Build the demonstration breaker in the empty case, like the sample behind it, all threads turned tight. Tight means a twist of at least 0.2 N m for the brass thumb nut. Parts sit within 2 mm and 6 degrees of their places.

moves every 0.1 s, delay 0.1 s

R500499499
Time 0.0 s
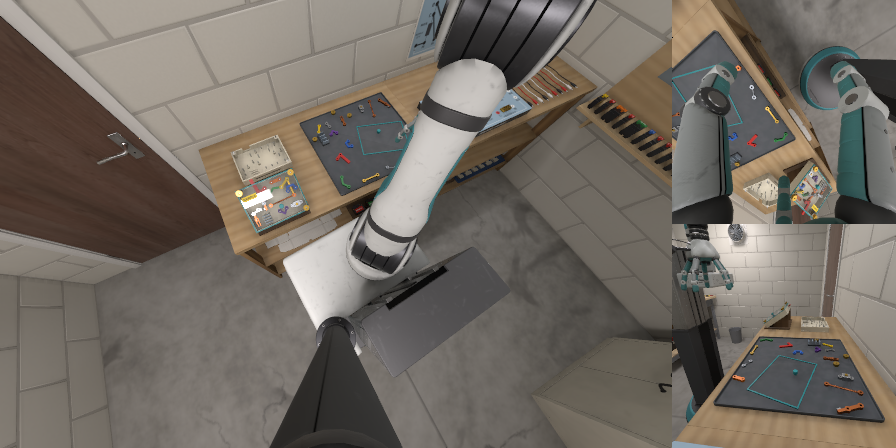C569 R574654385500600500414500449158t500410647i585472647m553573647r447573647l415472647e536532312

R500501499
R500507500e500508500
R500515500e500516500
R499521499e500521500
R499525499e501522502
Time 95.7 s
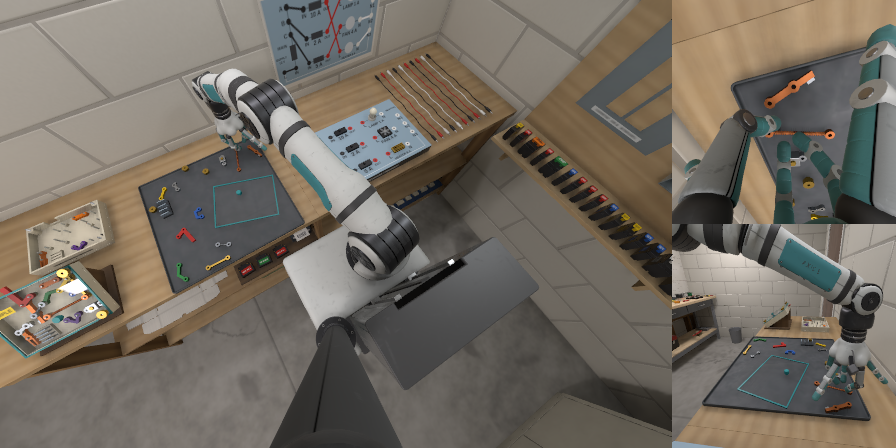C569 R399691415500600500440500420022t500480646i613463629m511515646r489516647l389464631e465590346

R505503502
hold
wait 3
R501499499
hold
R501499499
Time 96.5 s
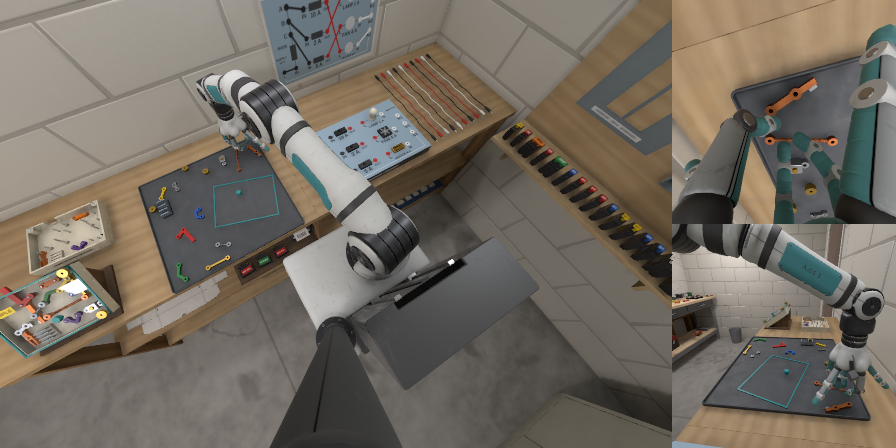C569 R400693415500600500439500420022t500480646i613463629m511515646r489516647l389464631e465591347

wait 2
R505500501
R509501502
R512504503
R513507503
R511512503
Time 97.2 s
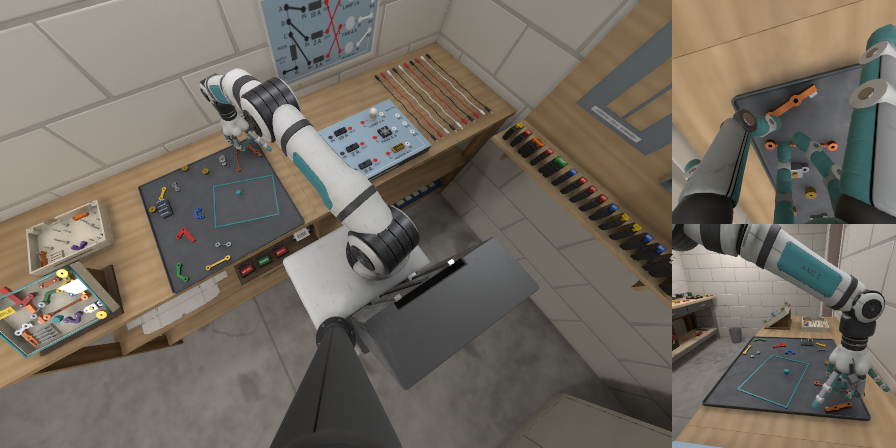C569 R403695416500600500439500420022t500480646i613463629m511515646r489516647l389464631e466590348

R508517502
R505518500
R503514500
R502508500
R502504499
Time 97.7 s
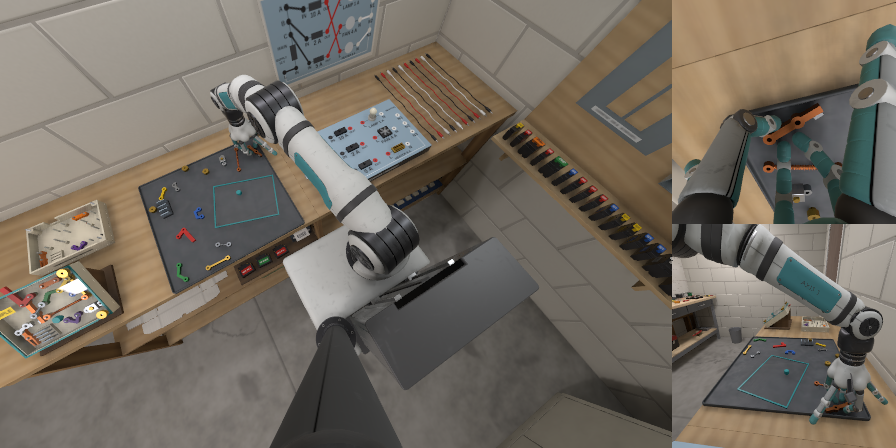C569 R406703417500600500439500420022t500480646i613463629m511515646r489515646l389464631e466594349

hold
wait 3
Rt500502500m499499500r501499500l498499498
Rt500505500m497496500r503496500
hold
Rt500505500r503496500
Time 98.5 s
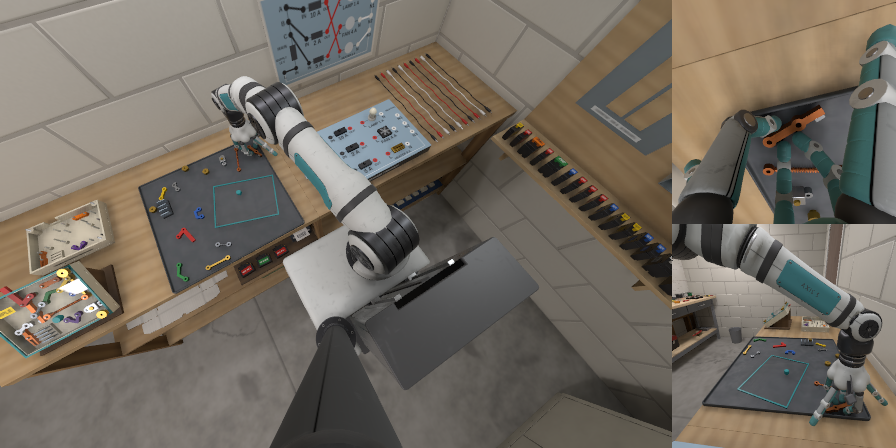C569 R405703417500600500439500420019t500483647i613463629m511514647r489514647l389464631e466594349

R502503500t500505500m496496500r504495500
R502503500500500500500t500505500m496496500r504496500
Rt500500499m495495499r503497499
Rm494494499r501499499
Rt500499499
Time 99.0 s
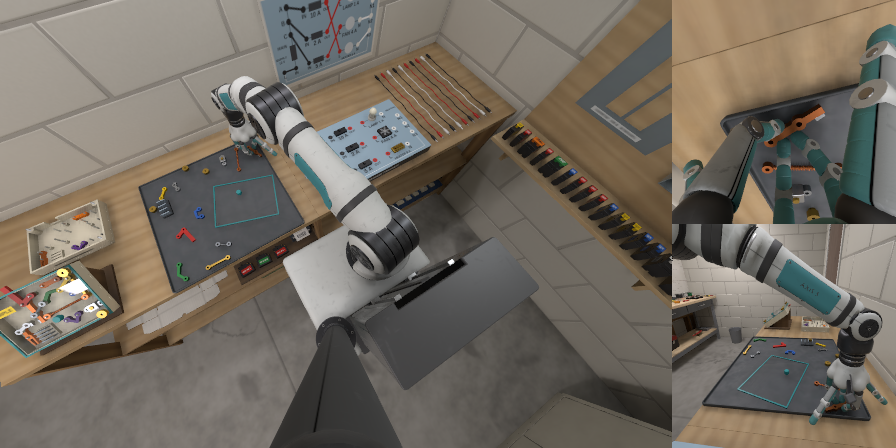C569 R405703417500600499440499420012t500486647i613463629m510512648r492511648l389464631e466594350

Rm494494498
Rm493492500
Rt500504498m493492498r503496498
Rt500510494i498501502m491489491r506492494l501500501
Rt500516490i494502505m488485485r509488491l504501504
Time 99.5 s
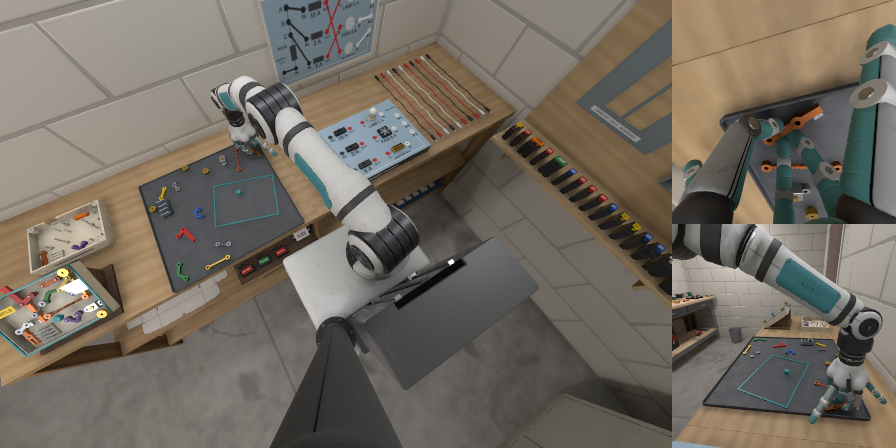C569 R405702417500600499440499420008t500486646i613463629m507509651r493509646l389464631e466594350

R502506502i493502506r508489492l507502506
Rt500509495i494502505m491489491r504493496
Rt500503499i494502505m493492494r501495498
Rt500501500i496501503m494493495r500497499l500501500
Ri499500501r500496499l498500499
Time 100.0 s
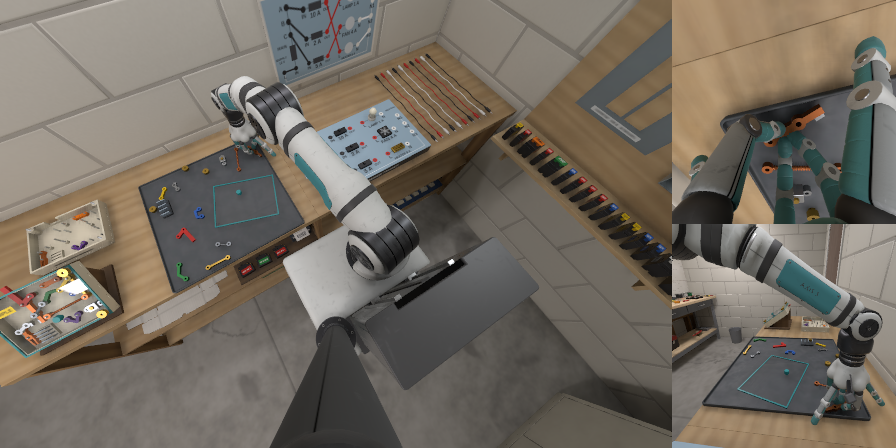C569 R405703417500600500439500420006t500488645i604466637m507510648r495509645l396466637e466594350

Ri501500499m496495497r500497499
R502500501t500501500m499499499r500499500l499499499
R502497501t500500499m500501500r500500499l501500500
R502494500t500499500i503499498r499500500l501500501
R502492499m500500499r499500500
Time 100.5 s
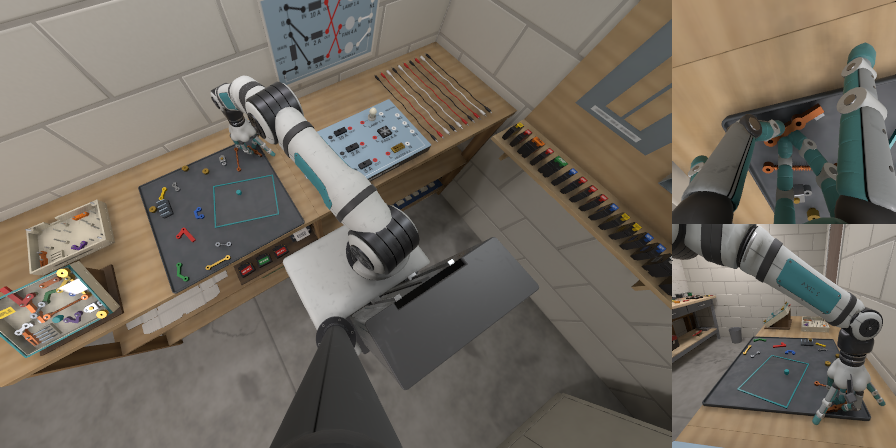C569 R405702417500600500439500420009t500487645i601467639m508511649r495510645l396466636e467593349

Rt500498500m501501499r499502500
R501499499t500493501i506498495m504506499r496505501l496499497
R501504500i507498494r495506501l495498495
R501506500i507498494m502504499
R502506499t500499501i507498494
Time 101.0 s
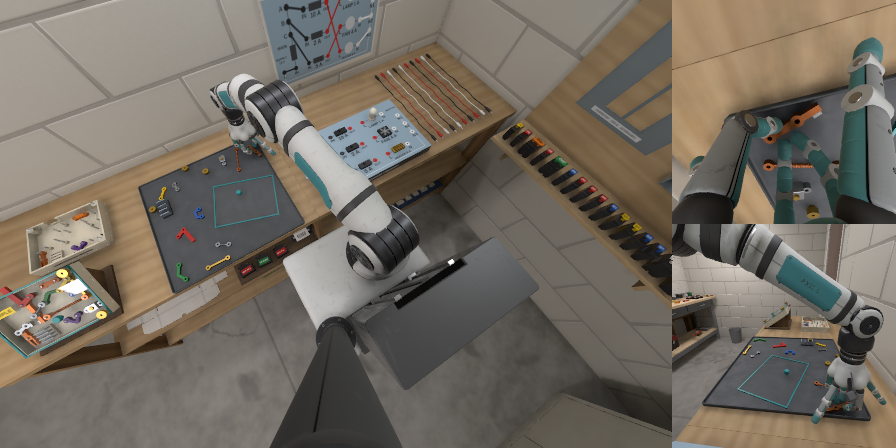C569 R406702417500600500439500420020t500481646i607465635m511515647r491514646l393465635e467594349

R502504499i504499496l497499498
R502502499i503499497
R501503500l496499497
Ri504498496l495499495
R501503499
